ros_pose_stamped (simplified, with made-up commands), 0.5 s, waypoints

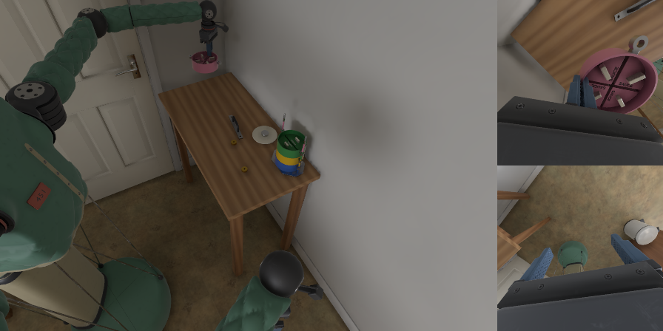R 760 -307 326, 0 0 -100, 0 -100 0, 110. L 576 926 287, -3 -5 -100, -38 -92 6, 3. Base. Camera 672 -508 1129, 5 63 -78, 100 -6 2
right_pose: {position: {x: 0.7602, y: -0.3071, z: 0.3260}, orientation: {x: 1.000, y: 0.000, z: -0.001, w: 0.001}}
right_gripper: {position: 0.1100}
left_pose: {position: {x: 0.5763, y: 0.9264, z: 0.2872}, orientation: {x: 0.981, y: -0.193, z: -0.007, w: 0.028}}
left_gripper: {position: 0.0032}
base: {forward: 0.0000, left: 0.0000, turn_left: 0.000}

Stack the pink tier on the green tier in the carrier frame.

right_pose: {position: {x: 0.7603, y: -0.3071, z: 0.3259}, orientation: {x: 1.000, y: 0.000, z: -0.001, w: 0.000}}
left_pose: {position: {x: 0.6245, y: 0.8013, z: 0.3137}, orientation: {x: 0.996, y: 0.085, z: -0.001, w: 0.030}}
left_gripper: {position: 0.0002}
base: {forward: 0.0000, left: 0.0000, turn_left: 0.001}
